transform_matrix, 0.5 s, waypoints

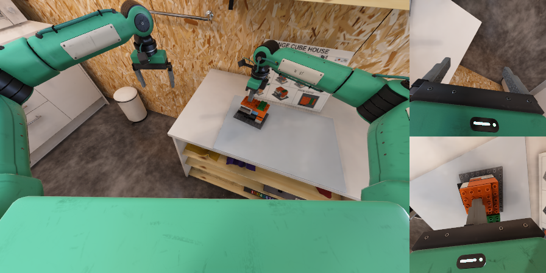R 664 -216 126, 0 0 -100, 84 -54 0, 0. L 620 199 235, 0 0 -100, 0 100 0, 110. Base. Camera 128 1 574, 57 1 -82, 1 -100 0
right matrix: 0.539 0.843 0.004 0.664 0.843 -0.539 0.000 -0.216 0.002 0.004 -1.000 0.126; gripper: 0.000
left matrix: -1.000 -0.001 -0.002 0.620 -0.001 1.000 0.000 0.199 0.002 0.000 -1.000 0.235; gripper: 0.110
base: 0.000 0.000 0.000

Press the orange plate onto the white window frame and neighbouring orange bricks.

right matrix: 0.538 0.843 0.006 0.662 0.843 -0.538 0.000 -0.217 0.004 0.005 -1.000 0.099
left matrix: -1.000 -0.001 -0.002 0.620 -0.001 1.000 0.000 0.200 0.002 0.000 -1.000 0.235
